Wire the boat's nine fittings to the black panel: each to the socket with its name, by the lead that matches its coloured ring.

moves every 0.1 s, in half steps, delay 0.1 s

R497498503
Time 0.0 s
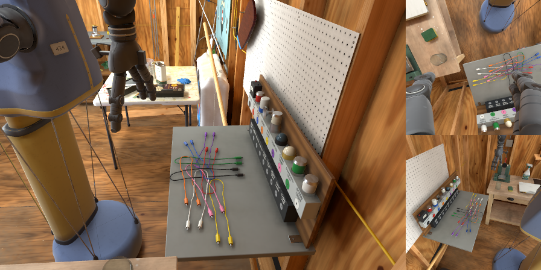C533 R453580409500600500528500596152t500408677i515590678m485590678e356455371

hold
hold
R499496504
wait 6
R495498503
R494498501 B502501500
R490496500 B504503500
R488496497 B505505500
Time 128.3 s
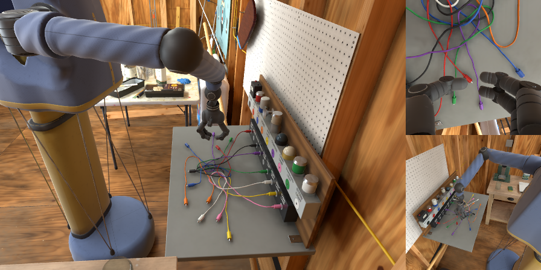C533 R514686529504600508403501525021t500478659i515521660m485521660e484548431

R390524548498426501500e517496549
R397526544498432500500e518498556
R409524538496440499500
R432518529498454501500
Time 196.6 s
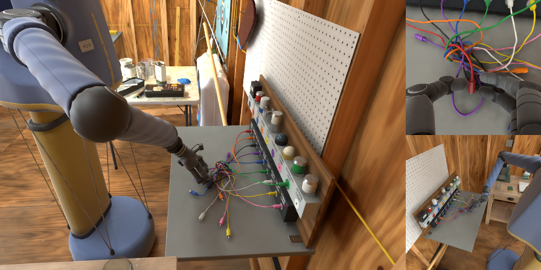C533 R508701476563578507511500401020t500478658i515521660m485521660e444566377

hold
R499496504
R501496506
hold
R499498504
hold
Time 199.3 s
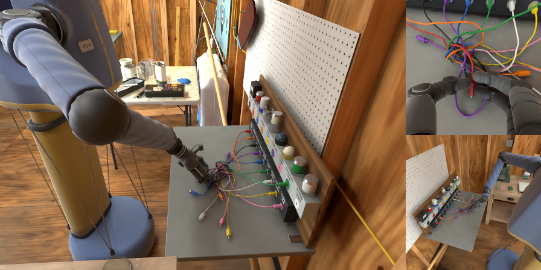C533 R509700477564577508513500401005t500483660i515508661m485513660e443567377

R497460503498504526500e517466508
R497458505497506530500e539450528
R495452511495510540500e562434550
R494446515494514550500
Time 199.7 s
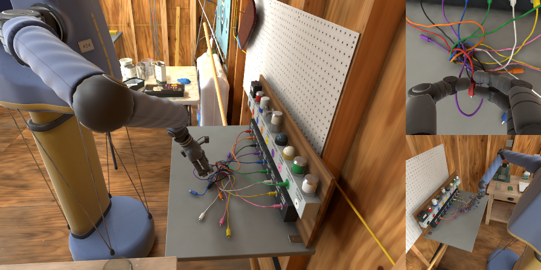C533 R508692478547588506509501400004t500484660i515508661m485513660e446560378

R487448522496522552500e560458559
R470460538498528551500e552492557
R457480552500532543500
R453502559499532529500
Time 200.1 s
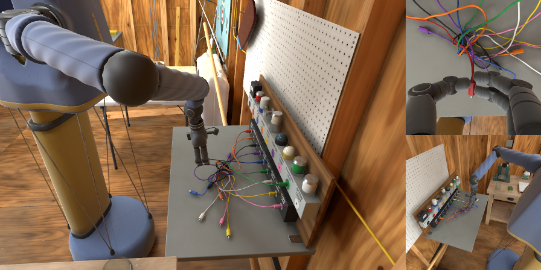C533 R503683483513599500491501400004t500484660i515508661m485513660e458551390

R450520562500528516500
R448530562502524511500
R450532554502520509500
R455538543501516506500
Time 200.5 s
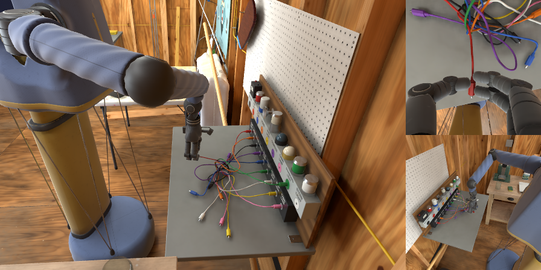C533 R492689496502600500471500404004t500484660i515508661m485513660e467557401

R461542534501512504500
R463546528
R468544523501504502500
R476538517
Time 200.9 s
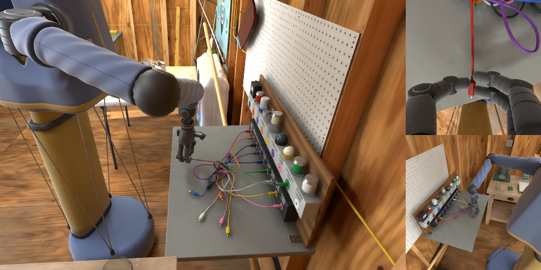C533 R484699503499600500464500407004t500484660i515508661m485513660e469567406

R483530510
R490526508e498518501
R495518505e498510500
R497508503500500500500
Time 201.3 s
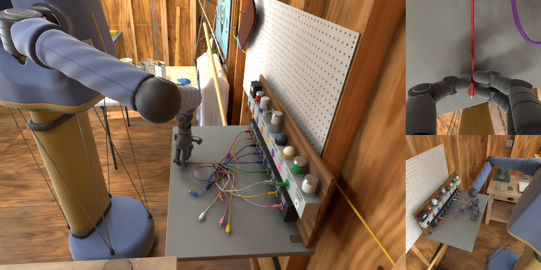C533 R481705504498600501463500407004t500484660i515508661m485513660e469573408

hold
R498498501
hold
hold
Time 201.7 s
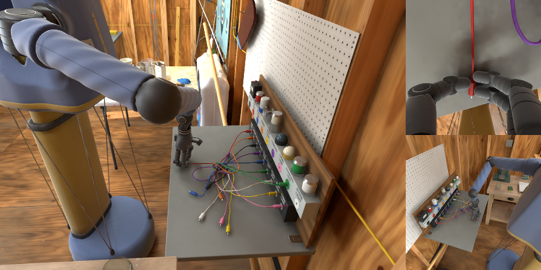C533 R481706504498600501463500407004t500484660i515508661m485513660e470574409

hold
R506498499
R515498495t500517489i500487492m500486493
R517498496t500506497i500495498m500495498
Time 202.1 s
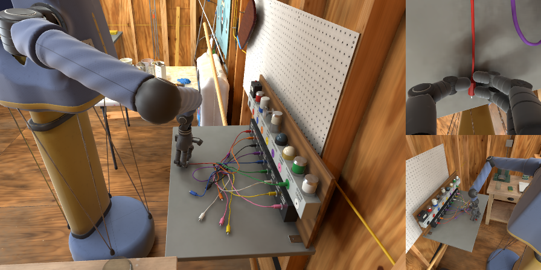C533 R482706504498600501463500407004t500484660i515508661m485513660e469574408

R513498497t500499500i500501500m500501500
R507498497t500498500i500502500m500502500
R502498500t500496500i500504500m500504500
R500496502t500495500i500505500m500505500
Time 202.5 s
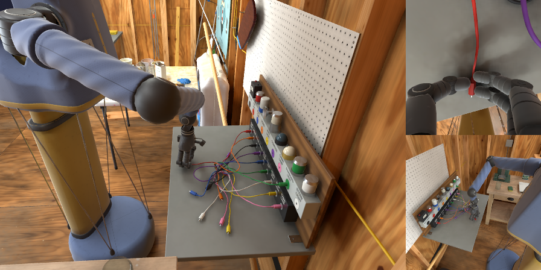C533 R484706503498600501463500407006t500482660i515509661m485513660e469573408

R500494502t500493499i500512500m500508500
R500494502t500497499m500505500
R500492502i500507499
R498476501t500501499m500501500
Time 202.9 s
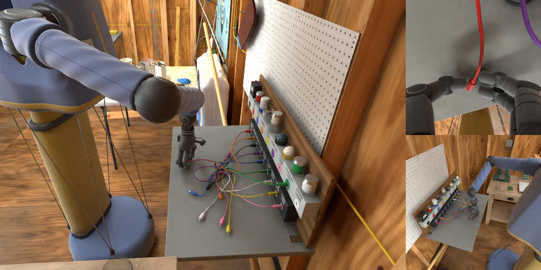C533 R485705503498600501463500407021t500476659i515520661m485520660e469573408

R501454502500502500500
R519430508500516500500
R539418517500534500500
R567430528500556502500e517462516
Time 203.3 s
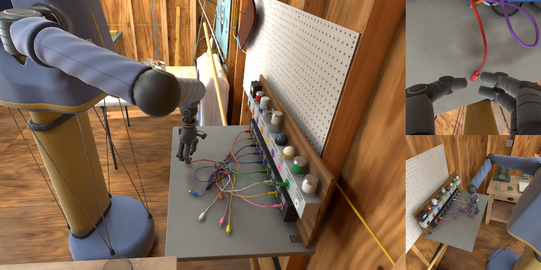C533 R487694504499600501455500411021t500477658i515521660m485521660e470567407

R590452538501574502500
R598470539501580502500
R600480538501582502500
R598490539501582502500e524514547
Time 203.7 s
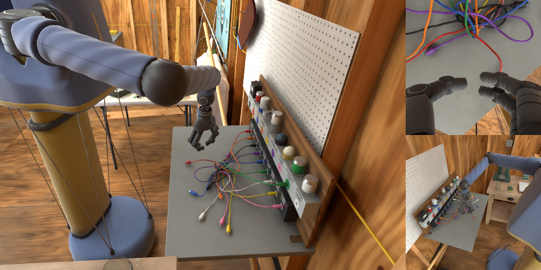C533 R507685511498600503415500448021t500477658i515521660m485521660e474563413

R596500539500580500500e530492556
R592508538500576498500e529494558
R584514536500568498500
R563514527500552498500
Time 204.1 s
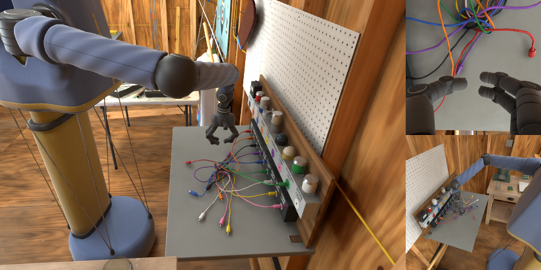C533 R528685519499600504400499505021t500477658i515521660m485521660e480563425

R541512516500536498500
R521506509500518498500
hold
hold
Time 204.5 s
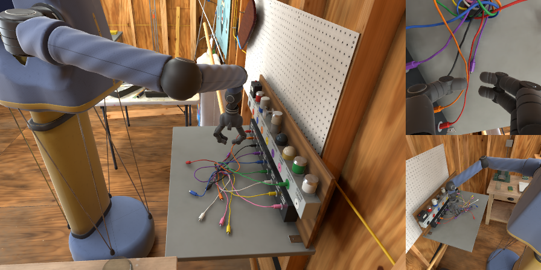C533 R537688522500600505404499528021t500477658i515521660m485521660e482567432

hold
R477500501500506498500
R457504498500514498500
R449516498500518498500
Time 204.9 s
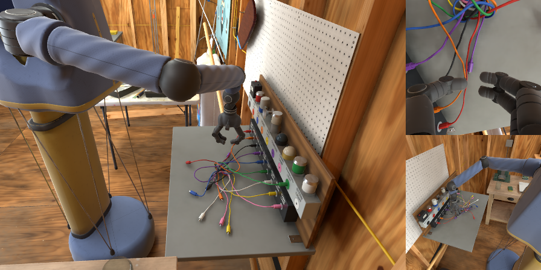C533 R533688522502600505405500531021t500477658i515521660m485521660e482568430

R457530500500516500500
R478546499
R500556498500502500500
R515548495
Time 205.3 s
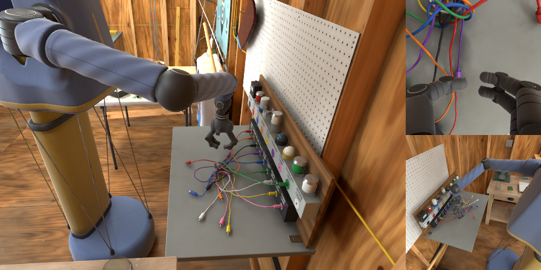C533 R527696521503600505408501539021t500477658i515521660m485521660e479574427

R525532491
R531522489
R532520487e504506511
R522520493
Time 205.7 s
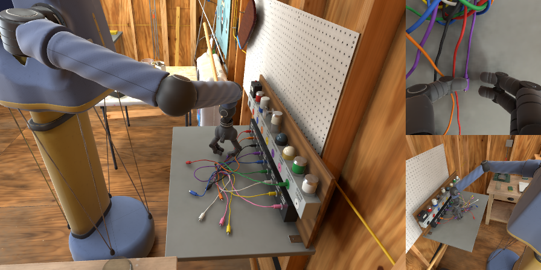C533 R533704519502600505408500539021t500477658i515521660m485521660e479579428

R511520498
R502514500
hold
hold
